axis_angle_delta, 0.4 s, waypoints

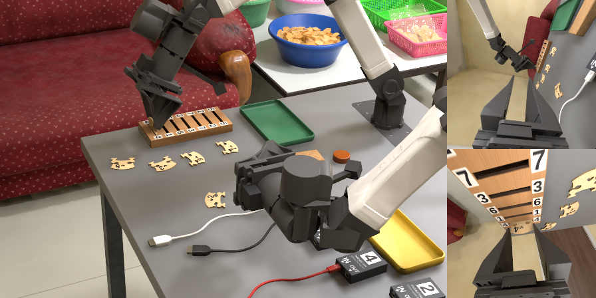R 546 -396 43, 52 4 -85, -8 100 -1, 44. L 438 -71 138, 5 -100 2, -1 -2 -100, 28. Camera 890 871 797, -31 -79 -53, -94 35 2

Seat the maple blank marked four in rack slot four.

right rotation: 0.76 -0.04 -0.65 0.2; gripper: 6.2
left rotation: -0.38 -0.92 -0.08 0.1
